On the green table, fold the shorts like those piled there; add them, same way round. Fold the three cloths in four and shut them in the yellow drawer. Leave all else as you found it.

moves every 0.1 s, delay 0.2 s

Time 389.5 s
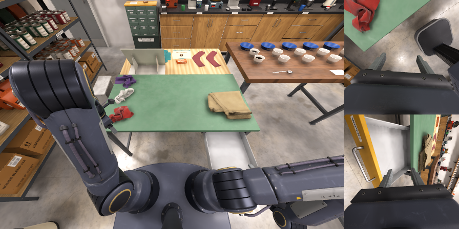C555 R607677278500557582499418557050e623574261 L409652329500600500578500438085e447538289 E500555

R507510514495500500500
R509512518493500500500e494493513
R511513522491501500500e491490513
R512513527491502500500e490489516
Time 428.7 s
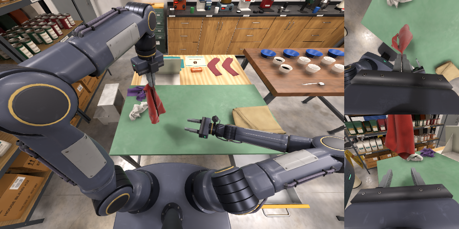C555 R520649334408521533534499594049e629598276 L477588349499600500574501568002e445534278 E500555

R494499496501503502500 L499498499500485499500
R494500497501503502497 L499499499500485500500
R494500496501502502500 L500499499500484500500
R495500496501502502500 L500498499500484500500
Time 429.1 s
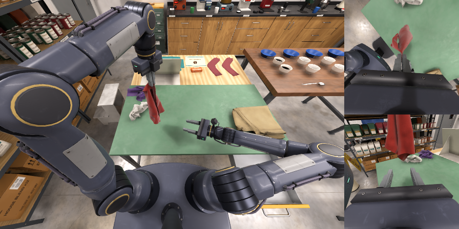C555 R517650333409518538538499592046e631607273 L477588349500600500556500583002e446534277 E500555

R495499496501503502500 L499498499500485500500
R494499496501503502497e502531489 L499499499500484500500
R495499496501503502500e501529489 L500499499500484500500
R495499497501503502500e499525492 L500498500500484500500
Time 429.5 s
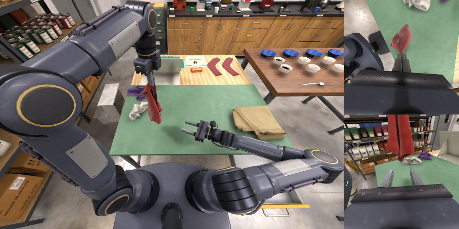C555 R516650332410515541541499591043e632615271 L477587349500600499537501593002e447534277 E500555

R494499496501502502500e498524493 L499498500500484500500
R494500496501502502497e498525492 L499499499500484500500
R495500497501503502500e497524492 L499499499501485500500
R495499496501503502500 L500498499501486500500
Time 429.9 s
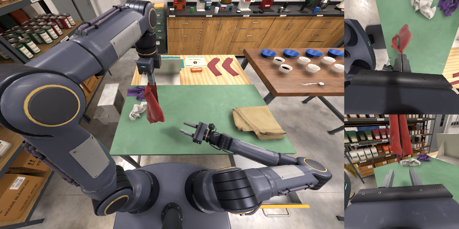C555 R513650331411511544544499590040e632627267 L477587350500600499513501599002e449534277 E500555

L499498499500491500500
hold
R499500500500500500500
L499500499
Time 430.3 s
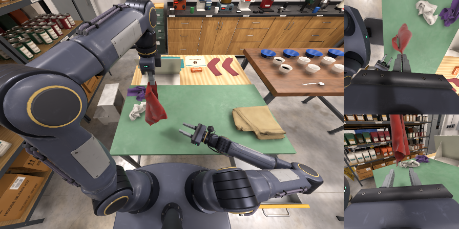C555 R512650330412509547547500588040e631635263 L477587350500600500497500600002e449534277 E500555

hold
hold
hold
hold
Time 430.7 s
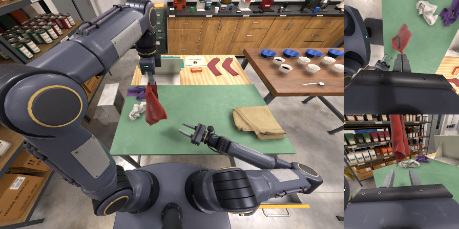C555 R512650330412508547547500588040e631635263 L477587350500600500497500600002e450534277 E500555

hold
hold
hold
hold
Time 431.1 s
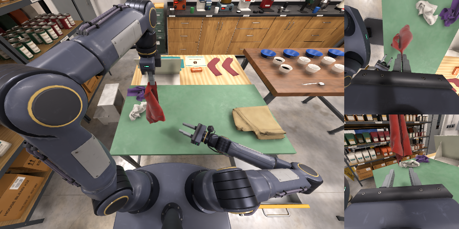C555 R512650330412508547547500588040e631635263 L477587350500600500497500600002e450534277 E500555

hold
hold
hold
R492500506500495500497
R484500513500491500500
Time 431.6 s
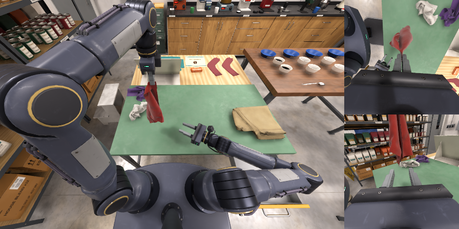C555 R512650330412508547547500588040e631635263 L477587350500600500497500600002e450534277 E500555

R481500516500490500500
R481500516500490501496
R482500515500489501500
R482500516500489500500e483474544
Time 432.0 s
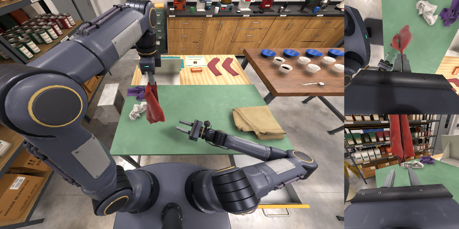C555 R507650335408508537538500593037e629629278 L477587350500600500497500600002e450534277 E500555

R483500516500490500500e481476540
R482500515500490500495e479480537
R483500515500490500500e477483535
R484500514500490500500
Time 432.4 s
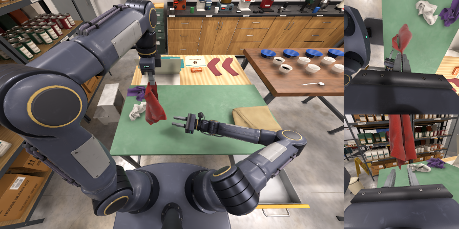C555 R498650343402507520520500598028e620617300 L477587350500600500497500600002e450534277 E500555

R490500508
R496500502
hold
hold
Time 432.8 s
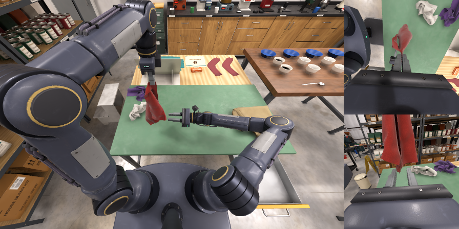C555 R493651348401507509509500600028e614613308 L477587350500600499497501600002e450534277 E500555

hold
hold
hold
hold
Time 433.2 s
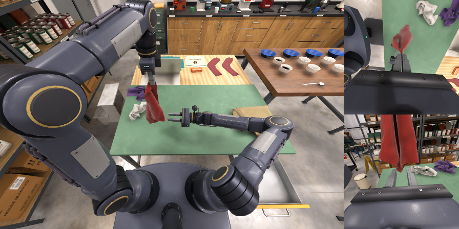C555 R493651348401507509510500600028e613613308 L477587350500600500497500600002e450534277 E500555

hold
R497498501501499500500
R494498504
R493498504
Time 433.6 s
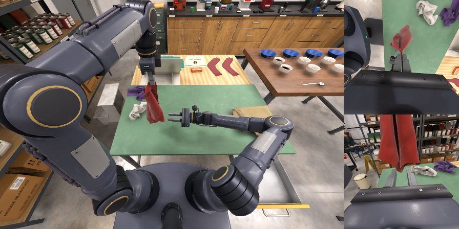C555 R493651348401507510510500600028e613614308 L477587350500600500497500600002e450534277 E500555

R493498504
R492498503
R491499501
R491500499
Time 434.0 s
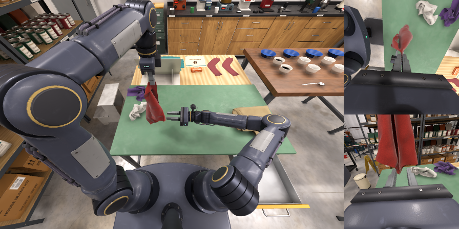C555 R490650351401507509509500600028e611614311 L477587350500600500497500600002e450534277 E500555

R492500499
R491500500
R491500500
R491500500
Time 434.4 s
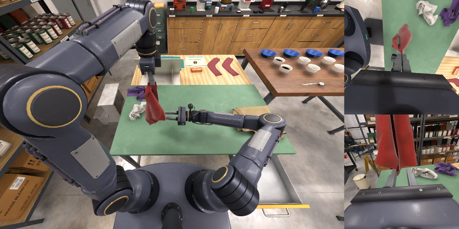C555 R487650351401507509509500600028e609615313 L477587350500600500497500600002e450534277 E500555

R491500500
R491500499
R492500499
R495500500
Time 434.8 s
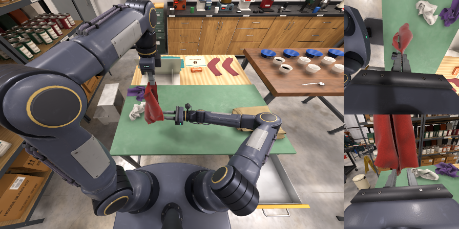C555 R483650351401507509509500600028e606617315 L477587350500600500497500600002e450534277 E500555

hold
R500499499
hold
hold
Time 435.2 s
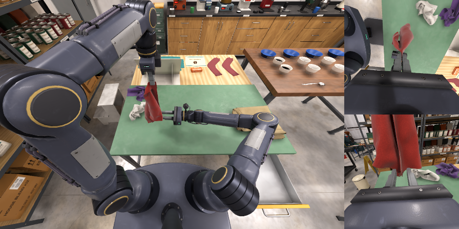C555 R481651351401507509509500600028e606618316 L477587350500600500497500600002e450534277 E500555

hold
hold
hold
hold
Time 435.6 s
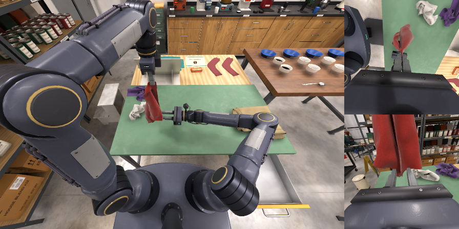C555 R481650351401507509509500600028e606618316 L477587350500600500497500600002e450534277 E500555

hold
hold
R496500499
R494501499500500500472
